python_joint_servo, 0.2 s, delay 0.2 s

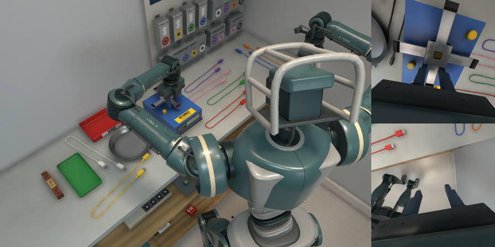R joints 123 59 -111 93 -73 97 3, 463 -343 211, 0 0 -100, 49 -87 -1, 58. L joints 107 41 -113 90 -78 79 76, 513 222 95, 1 1 -100, 50 -87 0, 29. Torso joints 363. Base. Camera -384 357 1003, 64 -14 -76, -23 -97 -2
right.servo_j([2.145, 1.030, -1.938, 1.625, -1.272, 1.690, 0.048])
right.gripper.move(0.058)
left.servo_j([1.874, 0.711, -1.964, 1.571, -1.355, 1.378, 1.319])
left.gripper.move(0.029)
torso.move(0.363)
base.move(0.000, 0.000, 0.000)

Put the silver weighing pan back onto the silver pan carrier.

left.servo_j([1.936, 0.724, -1.927, 1.567, -1.312, 1.455, 1.301])
